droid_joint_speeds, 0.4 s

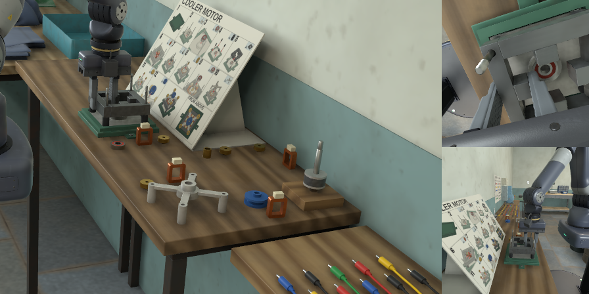R joints -35 41 97 1 42 -56, 401 244 875, -1 0 -100, 100 1 -1, 33. Torso joints 518. Camera -128 -1303 1442, 45 81 -37, 89 -44 10

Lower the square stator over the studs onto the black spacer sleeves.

[0.01, 0.03, -0.02, 0.03, 0.00, -0.04, 0.60, 0.000]
